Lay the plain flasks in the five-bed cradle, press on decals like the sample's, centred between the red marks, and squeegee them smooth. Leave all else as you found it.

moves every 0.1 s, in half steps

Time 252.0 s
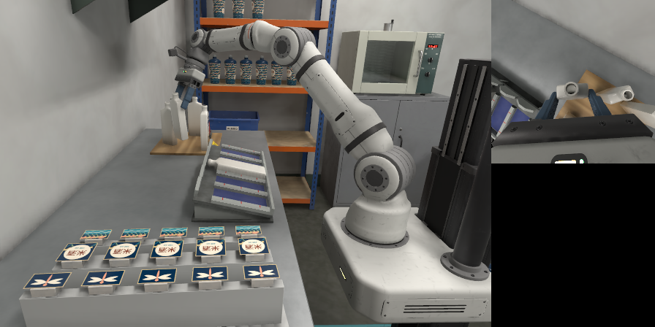C520 R445550526467590472440503580058e531500479

R544468413512516463500
R546472406514518461500
R545470404516518460500
R546470406516516460500
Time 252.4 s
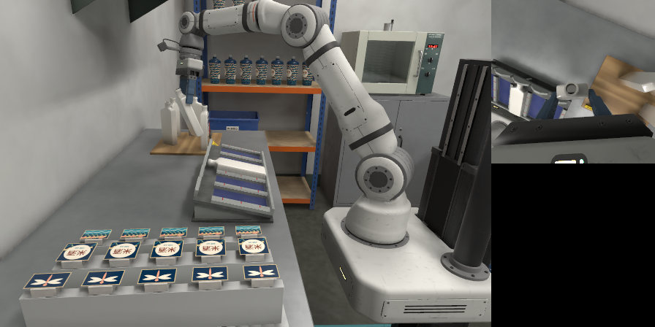C520 R454544506491598484453510588058e536489463

R548472405514516461500
R547476403512516461500
R547482403512516463500
R545498404512514468500
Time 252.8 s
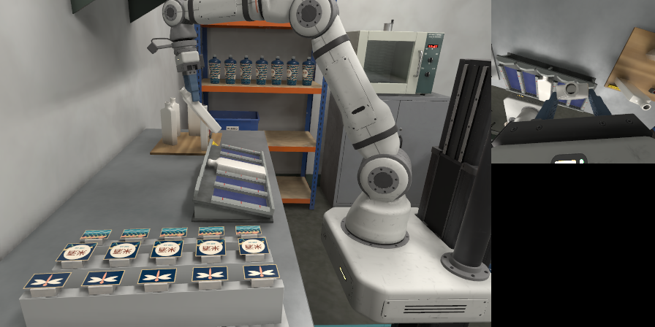C520 R464539486517598494467512594058e538484451

R545512404510512470500
R545522404509512473500
R543528404507510475500
R545530404508510477500
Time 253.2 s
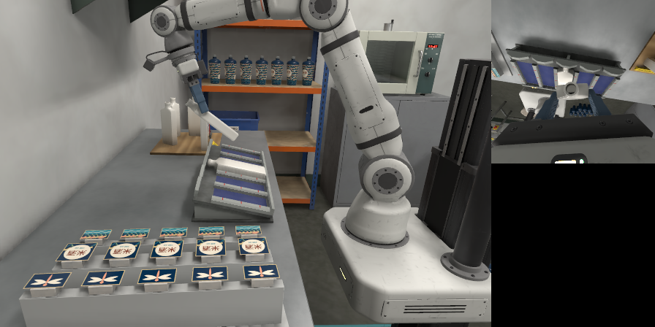C520 R474544465536593499477510597058e541480441

R545532404508510477500
R545532404508510477500
R543530404507510475500
R543530404507510475500
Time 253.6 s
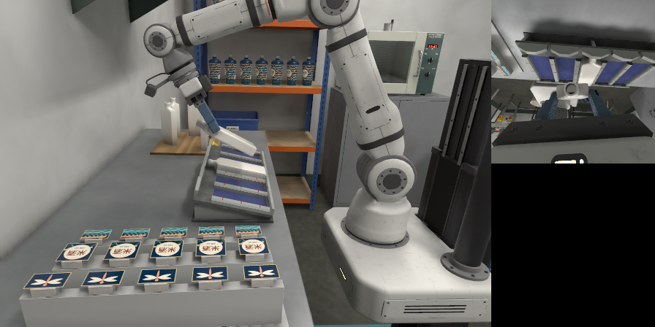C520 R484550445551586502486507599058e543479434

R542532405506510477500
R539532410506510477500
R533536420507510479500
R519544443505508482500
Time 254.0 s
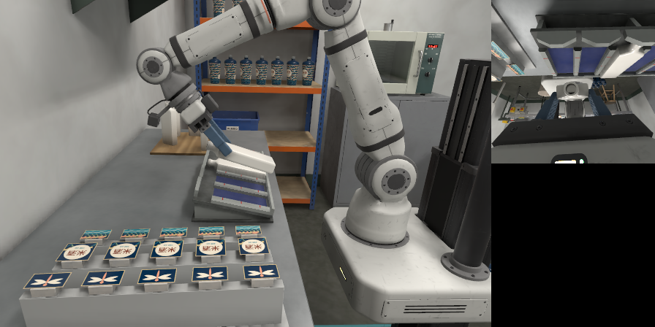C520 R492558426564577502494503600058e540480428

R507550467504506484500
R496552487503506489500
R492552494502504493500
R494540500501502496500
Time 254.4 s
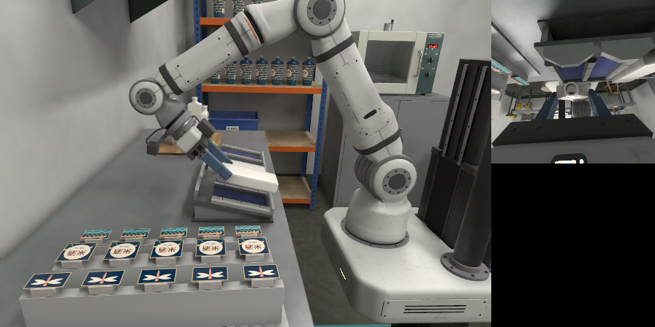C520 R492569421571571501498500600058e532485426

R496526499501502496500
R498512501
hold
hold
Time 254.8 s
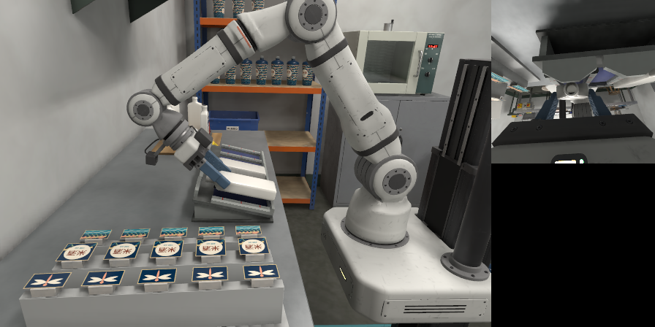C520 R491573421572570501499500600058e529487426

hold
R500498500
R496498501499500498500
R492500500
R490502501498502499500
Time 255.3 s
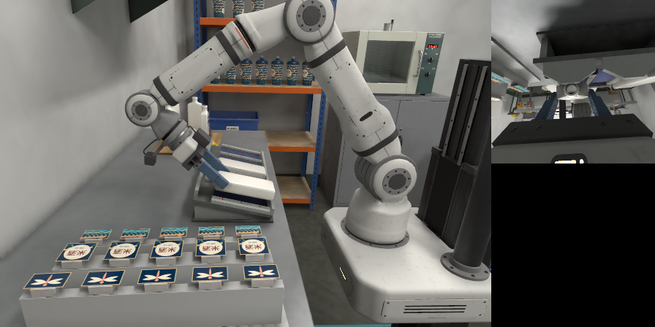C520 R490573421572569501499500600058e528487426

R492502500
R494504500
R496506499
R498508501
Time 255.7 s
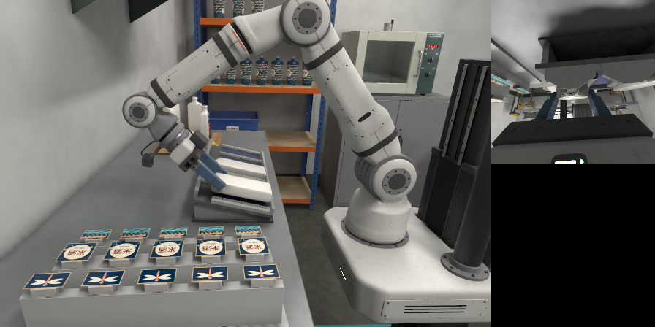C520 R488574421572569500500501600058e527488426

R500508500
R500510500
R500510500
R500508500
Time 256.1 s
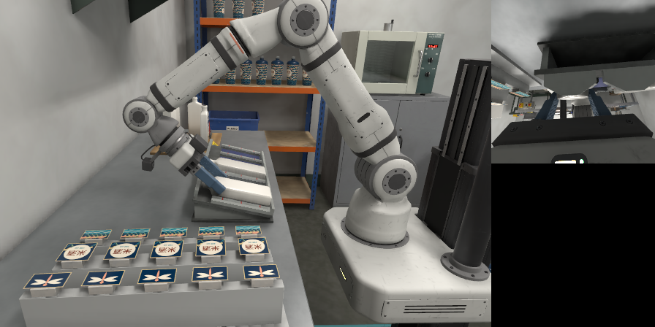C520 R488576421572569500500501600058e526489426

R500508500
R500510500
R500508500
R502504499
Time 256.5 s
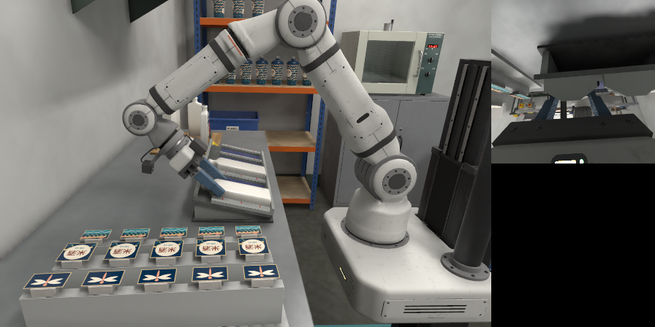C520 R488578421572569499500501600058e525490426

R502498499
hold
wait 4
R502500501500500500510
R502500501500500500508
